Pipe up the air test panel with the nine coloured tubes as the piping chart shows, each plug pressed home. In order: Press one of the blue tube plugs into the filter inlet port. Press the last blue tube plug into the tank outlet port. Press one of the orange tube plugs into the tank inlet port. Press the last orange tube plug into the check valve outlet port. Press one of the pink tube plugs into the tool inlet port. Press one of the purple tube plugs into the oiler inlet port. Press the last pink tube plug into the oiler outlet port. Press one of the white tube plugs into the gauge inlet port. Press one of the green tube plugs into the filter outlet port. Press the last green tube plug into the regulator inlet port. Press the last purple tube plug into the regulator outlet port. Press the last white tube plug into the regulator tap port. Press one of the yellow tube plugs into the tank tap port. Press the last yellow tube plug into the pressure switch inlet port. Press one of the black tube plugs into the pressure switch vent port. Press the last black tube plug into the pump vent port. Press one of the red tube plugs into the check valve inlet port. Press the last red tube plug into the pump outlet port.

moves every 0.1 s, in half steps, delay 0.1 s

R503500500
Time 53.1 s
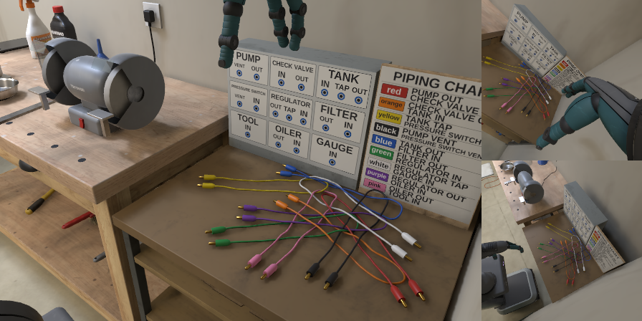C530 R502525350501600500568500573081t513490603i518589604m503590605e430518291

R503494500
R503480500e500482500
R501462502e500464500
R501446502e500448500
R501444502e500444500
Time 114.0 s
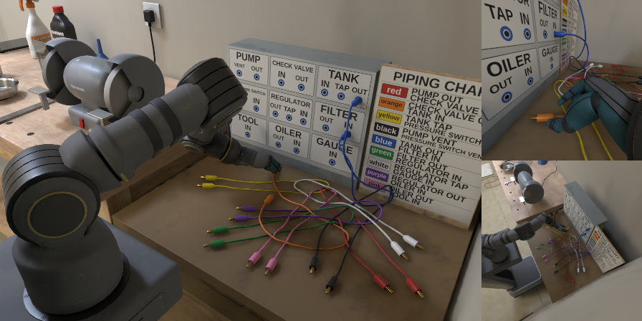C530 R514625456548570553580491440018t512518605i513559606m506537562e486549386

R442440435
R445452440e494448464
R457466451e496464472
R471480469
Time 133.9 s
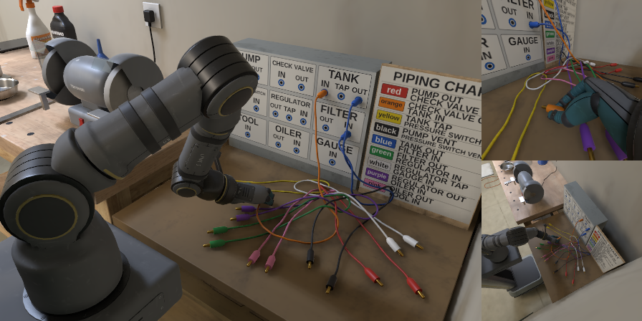C530 R511634432536570561590490458002t516528605i513548606m505537554e489541373

R495446489t498519493i503482492
R492418491t498513496i502488496
R492396495500502500500t498511497i501489497
R493374507499504503500t500511497i500489496e428400451
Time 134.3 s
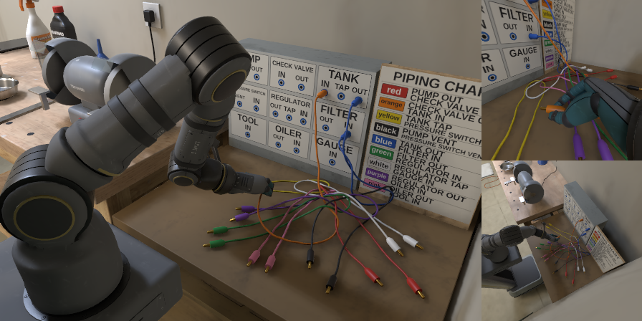C530 R510622430536570561590490458003t514528605i514549606m505538553e484530368

R496362517500506504500t502513496i502486495e413402449
R509356532500510507500t502515495i503484494e410416455
R520360547500512507500t502514496i502487495e422440471
R534368566499518510500t501511497i501489496e458472493
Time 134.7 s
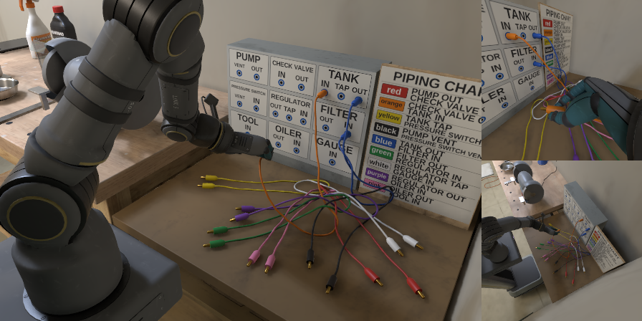C530 R511598434537572559588493453003t515527605i514548606m505538553e470515360

R546380580500520512500t502513496i501487495e497500514
R554402589502522511500t502516495i502485494
R557426590501518509500t503518494i503483493
R553456580500514504500t502520493i503481492
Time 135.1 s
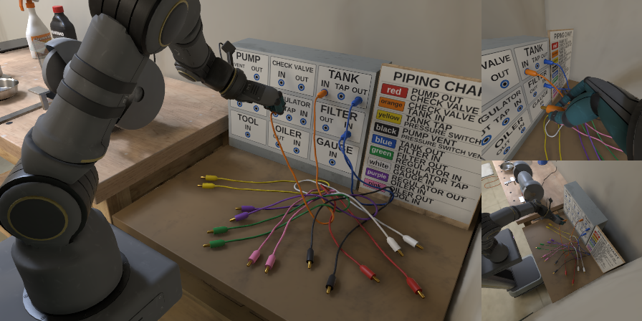C530 R519580449539574555582499443003t516528605i516548606m505538553e471517364

R547478567499508503500t502521492i501479490
R534492547t503522491i500477489
R524498530i501478489
R512500516502500499500t504522491i503479490
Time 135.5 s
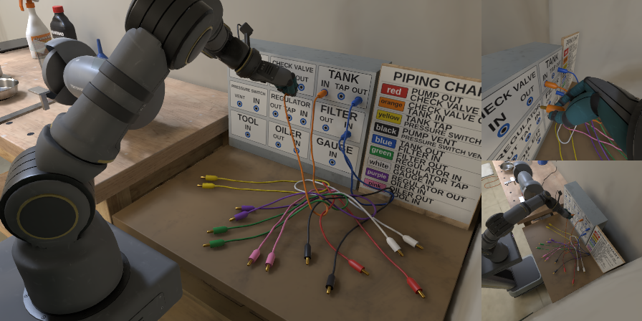C530 R525577458540575553580500440002t516528605i513548606m505538553e476524372

Rt502515495i503485494
Rt500510497i502490497
Ri502489496
Rt498510497
